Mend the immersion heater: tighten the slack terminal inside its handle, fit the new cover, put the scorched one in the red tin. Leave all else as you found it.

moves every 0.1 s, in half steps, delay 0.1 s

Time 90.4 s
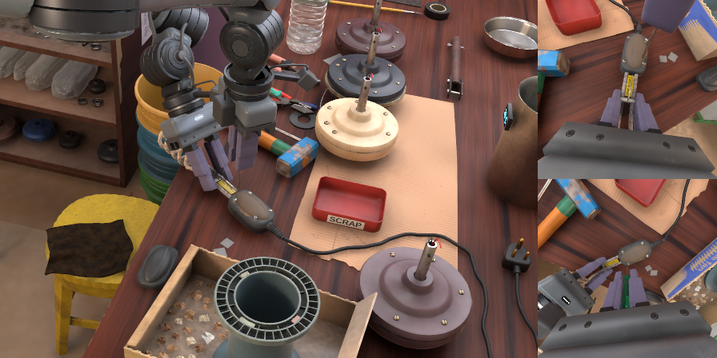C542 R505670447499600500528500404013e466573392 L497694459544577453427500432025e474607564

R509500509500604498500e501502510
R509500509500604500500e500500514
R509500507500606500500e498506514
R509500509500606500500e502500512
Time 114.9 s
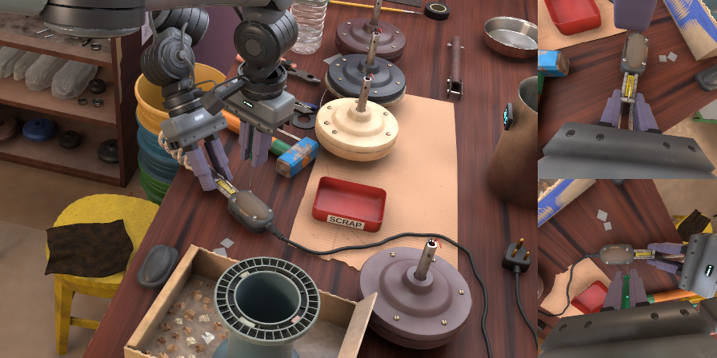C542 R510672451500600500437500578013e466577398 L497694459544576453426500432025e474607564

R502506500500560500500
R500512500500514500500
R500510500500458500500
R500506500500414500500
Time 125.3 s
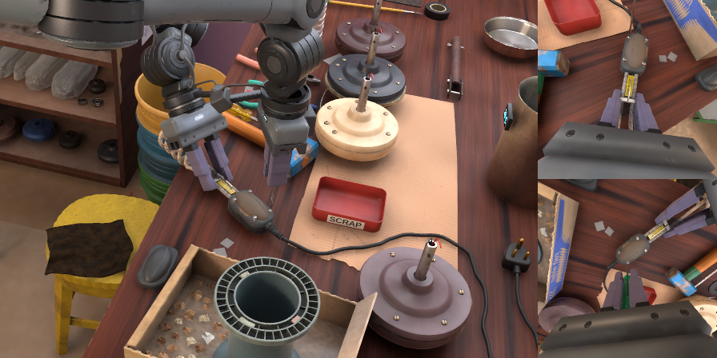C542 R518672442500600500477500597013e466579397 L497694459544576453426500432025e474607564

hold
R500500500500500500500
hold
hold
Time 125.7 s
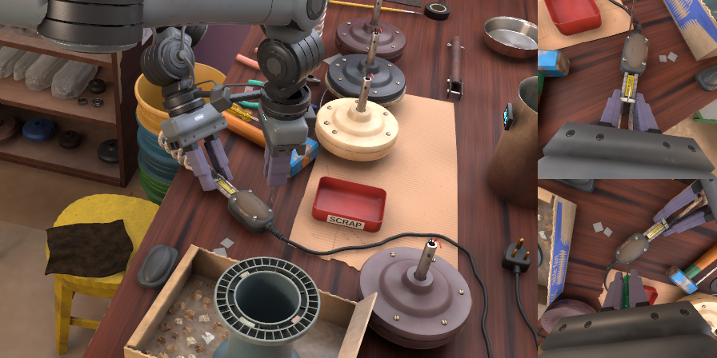C542 R518672442500600500477500597013e466579396 L497694459544576453426500432025e474607564

hold
R500506500
R500512500500494500500
R498510500500456500500e501490504
R498506500500414500500e501478506
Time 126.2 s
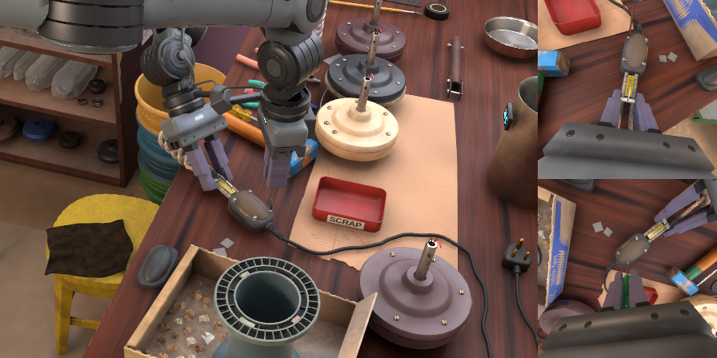C542 R518673442500600500471500596013e466578397 L497694459544577453426500432025e473607564

R498506500500396500500
R498506500500392500500
R498506500500392500500e498468516
R498506498498392500500e501476510
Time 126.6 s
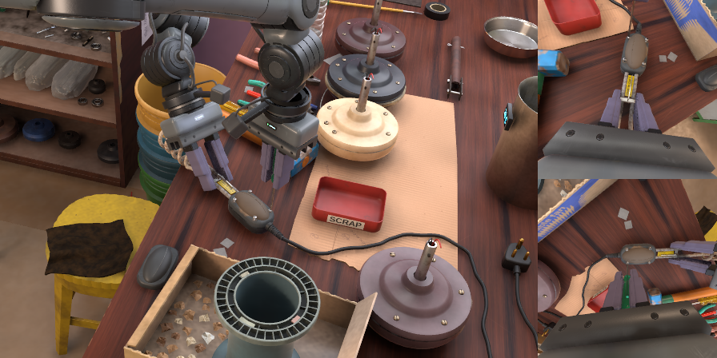C542 R518673442500600501412499548013e466572399 L497694459544577453426500432025e473607564

R498506498498392498500e500498502
R498506498500392498500
R497506496500392500500e500498500
R498506498498392500500e501504504
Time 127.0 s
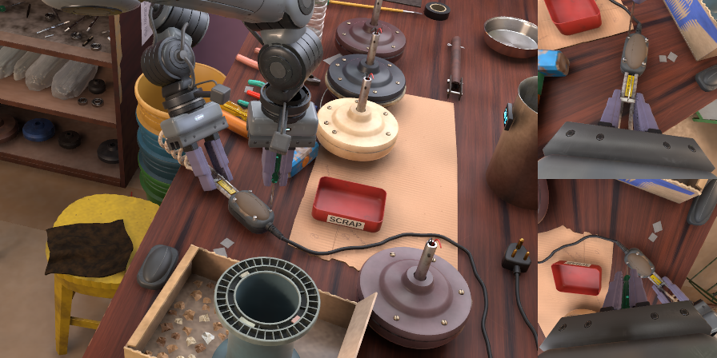C542 R518673442500600501405500469013e466570399 L497694459544577453426500432025e474607564

R498506498498392500500e501506504
R499506496498392498500e500506500
R499506496500392498500
R499506496500392500500e500498502
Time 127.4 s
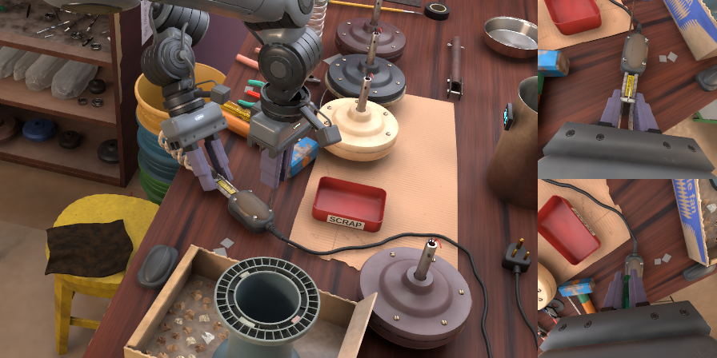C542 R518673442500600500449500414013e466570400 L497694459544577453426500432025e474607564

R500506498498392498500e502506498
R500506498498392498500e500506502
R500506498500392500500e501506496
R500506498500392500500e501504496
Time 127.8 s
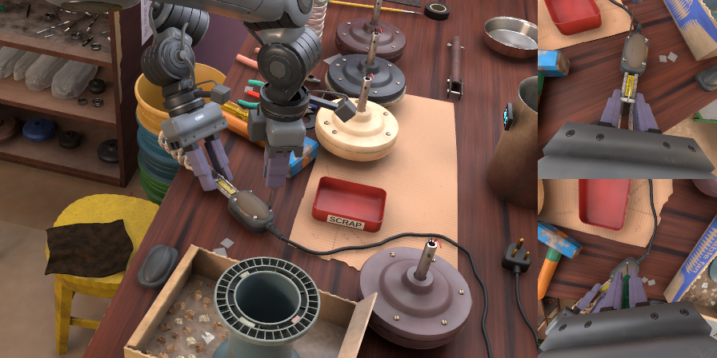C542 R518673442500600500527500404013e466570400 L497694459544577453426500432025e474607564

R500506498500392498500e500502498
R500506498500392498500e500502498
R502506498500392500500e500500502
R502506498500392500500e501500504
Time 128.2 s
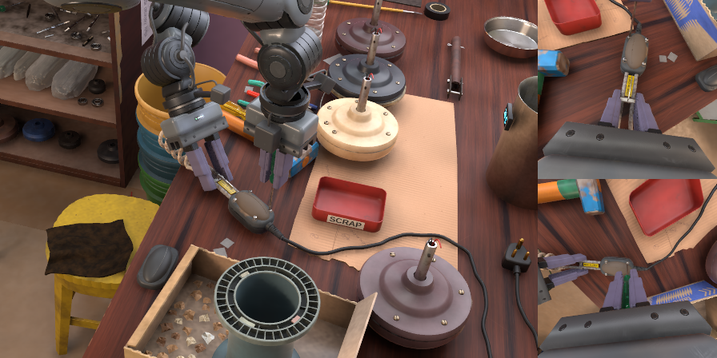C542 R518673442500600500593500463013e466570400 L497694459544577453426500432025e474607564

R500506500500392498500e500506500
R500506500500400498500
R500506500500438500500
R500506500500478498500
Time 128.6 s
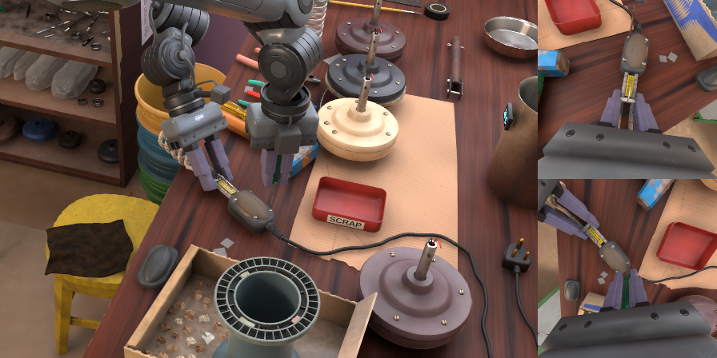C542 R518673442500600500595500531013e466569400 L497694459544577453427500432025e473607564

R500506500500494498500
hold
hold
R500500498
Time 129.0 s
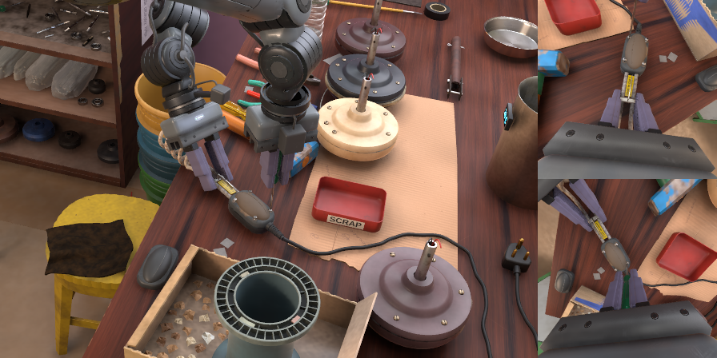C542 R518673442500600500592500540013e465568401 L497694459544577453427500432025e473607564

R500494498500508500500
R500494500500546500500
R500496500500584500500
R500500498500602500500
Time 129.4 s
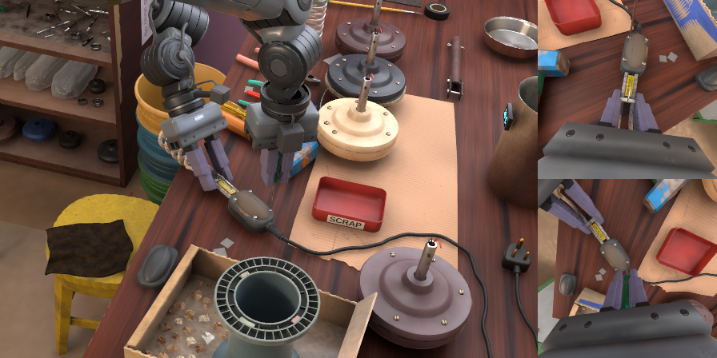C542 R518672442500600500599500517013e466570399 L497694459544576453426500432025e474607564

R500500500500604500500
R500500500500606500500
R500500500500606500500
R500500500500606500500
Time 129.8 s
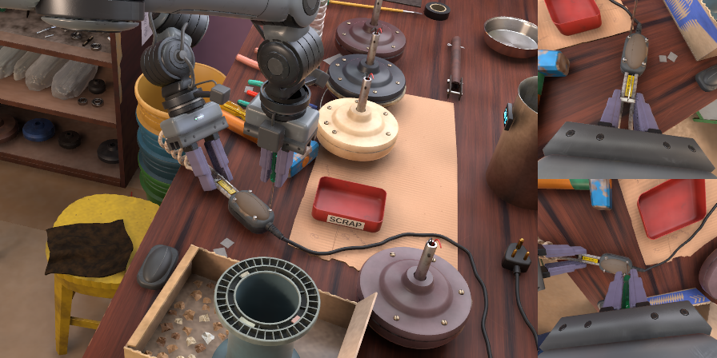C542 R518672441500600500580500440013e466577396 L497694459544576453426500432025e473607564

R500500500500606500500e502510498
R500500500500604500500e500496500
R500500502500604500500e502498502
R500500502500606500500e502502502
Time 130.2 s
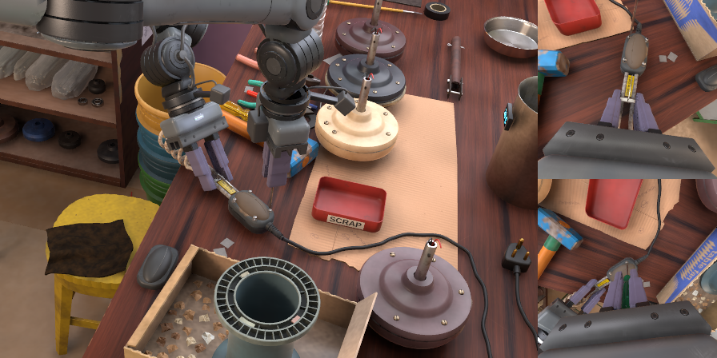C542 R518672441500600500512500401013e466578396 L497694459544576453426500432025e473607564

R500500500500608500500e502500500
R500500500500606500500e500496500
R500500500500606500500e500498500
R500498500500606500500e502504500
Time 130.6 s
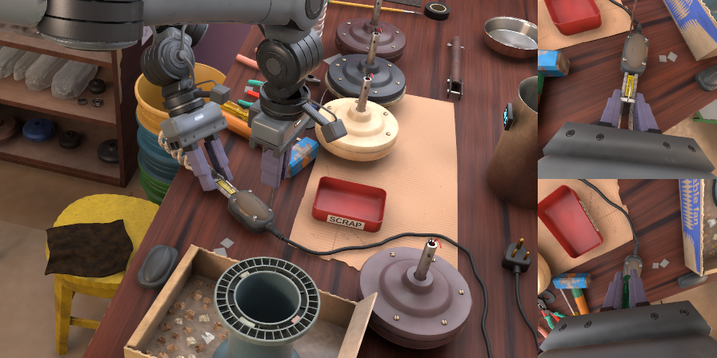C542 R518672442500600500443500418013e466578396 L497694459544576453426500432025e473607564

R500500500500606500500e500500500
R502500500500606500500e500500502
R500500500500606502500e503502504
R500500500500606500500e502500502
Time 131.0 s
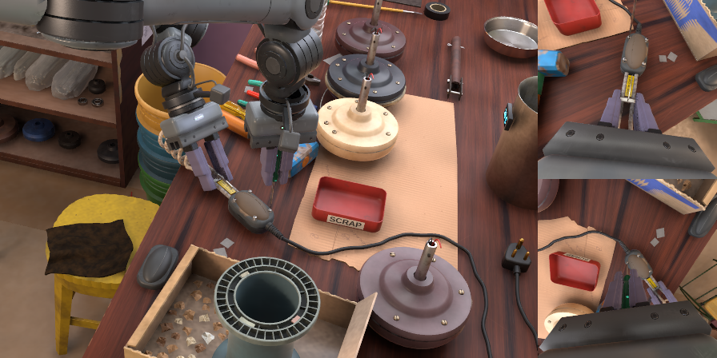C542 R518672442500600500400500495013e466578396 L497694459544576453426500432025e473607564

R502500500500606500500e500502500
R502500500500606500500e500502502
R502500500500606500500e500498502
R500500500500606500500e500498500
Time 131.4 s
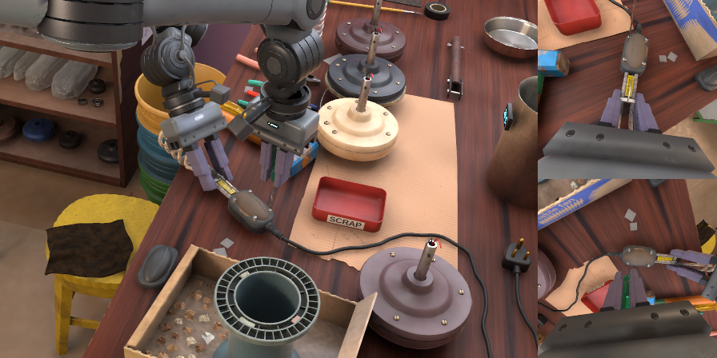C542 R518672442500600500428500569013e466578397 L497694459544576453426500432025e473607564

R500500500500598500500
R500506500500560500500
R500512500500514500500
R500508500500458500500
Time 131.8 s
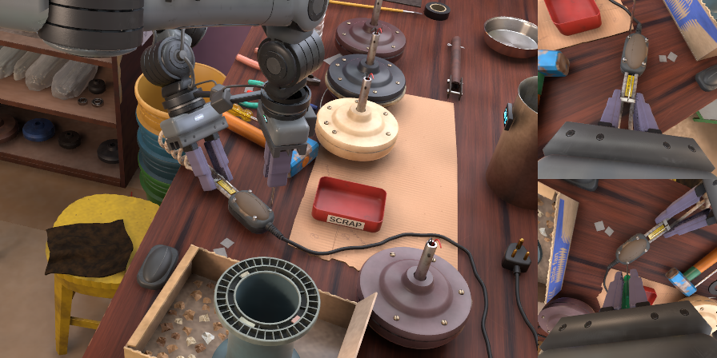C542 R518673441500600500476500597013e466580396 L497694459544576453426500432025e473607564

R500506500500414500500
R498506500500396500500
R498506500500392500500e503474508
R498506500500390500500
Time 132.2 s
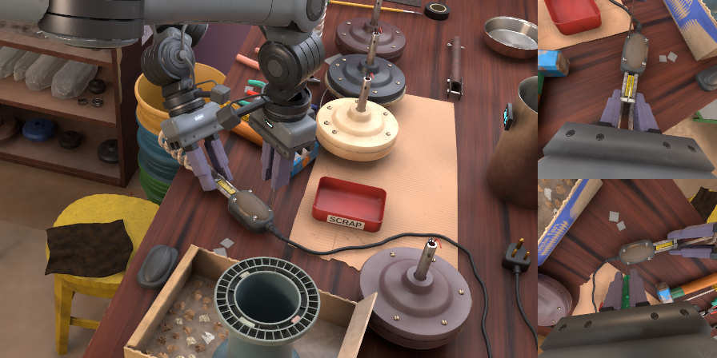C542 R518673442500600500425500566013e466576398 L497694459544577453426500432025e473607564

R498506500500390498500
R498506498500390498500
R498506498500390500500
R498506498498390500500e499494510
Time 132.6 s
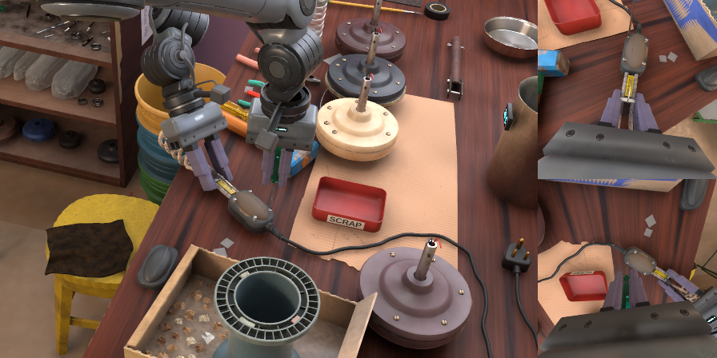C542 R518673442500600501401500489013e466570399 L497694459544577453426500432025e473607564

R498506498498390498500e500504502
R498506498500392498500e500502498
R498506498500392500500e500504500
R498506498498390500500e501504504
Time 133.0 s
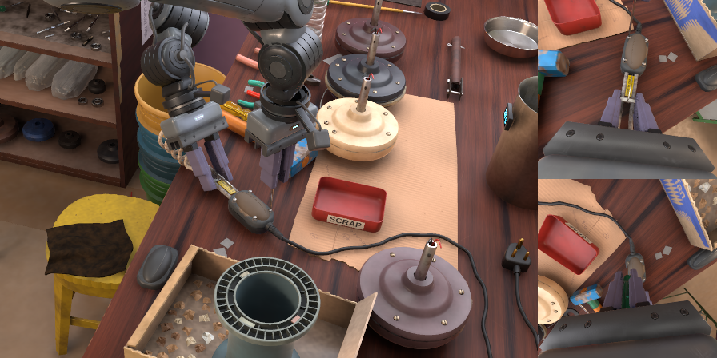C542 R518673442500600501432501427013e466570399 L497694459544577453426500432025e473607564

R500506498498390498500e500504502
R499506496500390498500e500502498
R499506496500392500500e500500500
R499506496498392500500e501500504
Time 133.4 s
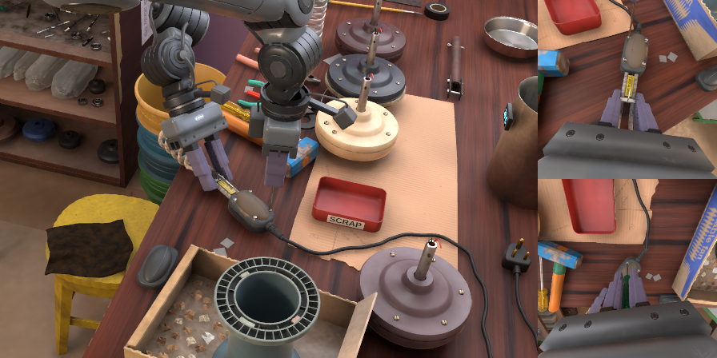C542 R518673442500600501507501400013e466570399 L497694459544577453426500432025e473607564

R500506498498390498500e500502502
R500506498500390498500e500502500
R500506498500390500500e500506500
R500506498500392500500e500502500
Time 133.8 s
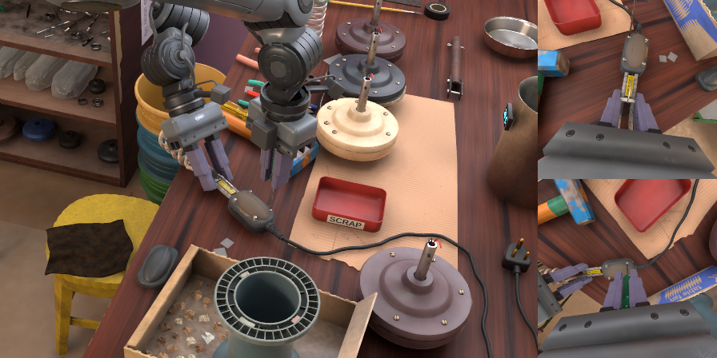C542 R518673442500600500584500445013e466570400 L497694459544577453426500432025e473607564

R498506498500390500500e500504500
R498506498500390498500e500500500
R500506498500398500500
R500506498498436500500
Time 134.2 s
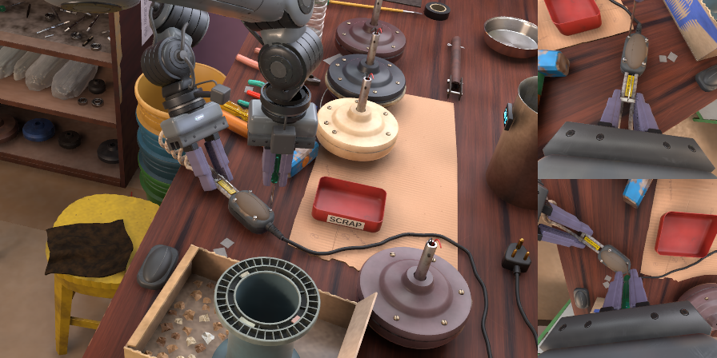C542 R518673442500600501597500523013e466569400 L497694459544577453426500432025e473607564

hold
hold
hold
R500500498
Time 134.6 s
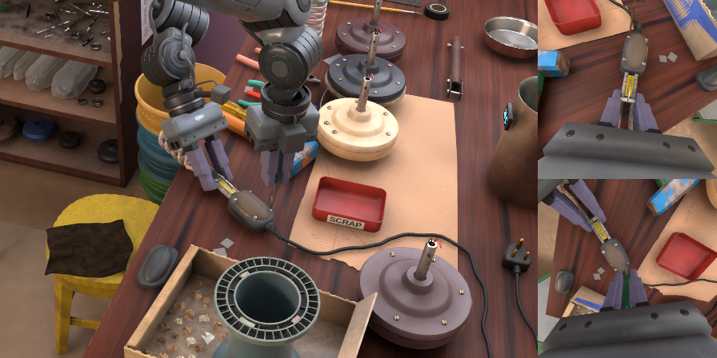C542 R518673442500600500592500540013e465568401 L497694459544577453426500432025e473607564

R500494498500506500500
R500494498500542500500
R500496498500584500500
R498500500500602500500
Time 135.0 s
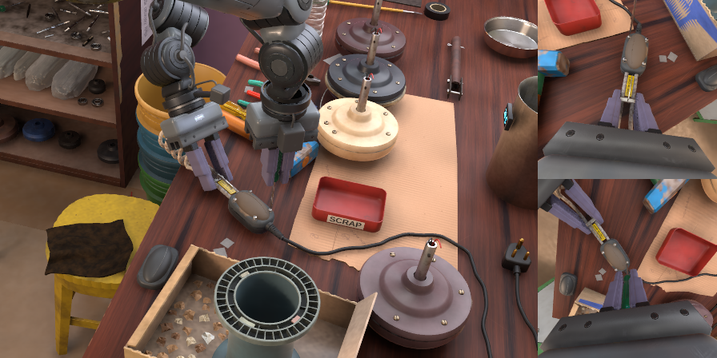C542 R518672441500600500597500526013e465568400 L497694459544576453426500432025e473607564

R500500500500604500500
R500500500500606500500
R500500500500606500500
R500500500498606500500
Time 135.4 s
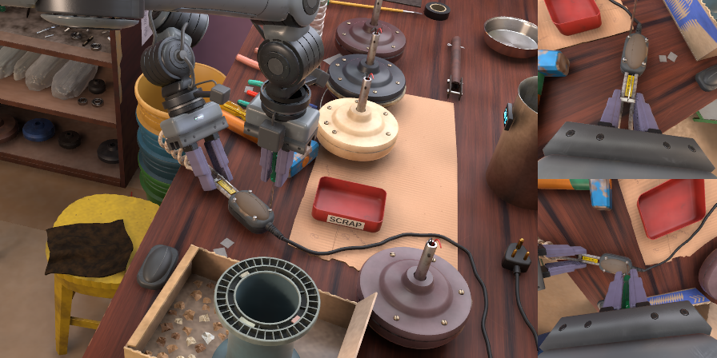C542 R518672441500600500580500440013e466576396 L497694459544576453426500432025e473607564

R500500500498606500500e500516500
R500500502500604500500e500500500 Le504498497
R500498500500606500500e500498500
R502500500500606500500e498500500
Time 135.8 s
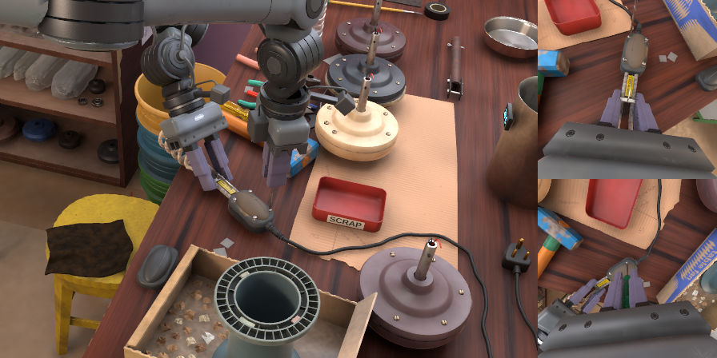C542 R518672441500600500512500401013e466578396 L497694459544576453426500432025e474607564

R500502502500606500500e500502500
R500498502500606500500e500494502
R500500500500606500500e500496500
R500502500500606500500e500504498
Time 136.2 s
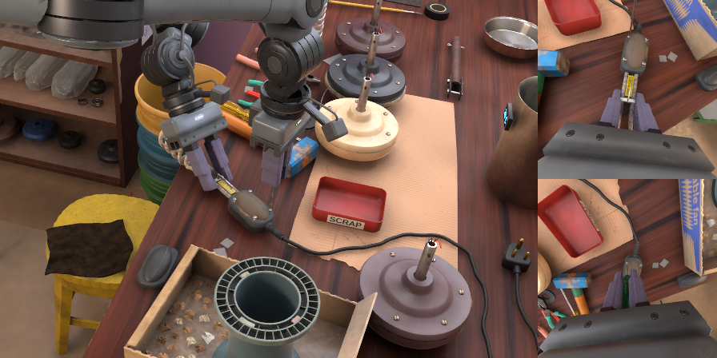C542 R518672442500600500435500424013e466577397 L497694459544576453426500432025e474607564

R500502500500606500500e500506498
R500498500500606500500e500500498
R502500500500606500500e502498502
R502500500500606500500e500496502
